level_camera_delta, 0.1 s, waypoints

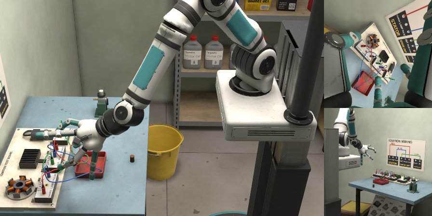R -284 906 1077, -79 60 7, 1 -11 99, 115, tips 0 -65 146, 113 -37 129, 38 53 147, -38 53 147, -113 -37 129. Base. Camera 1145, 1 57 82, 100 -1 0

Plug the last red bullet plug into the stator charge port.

done
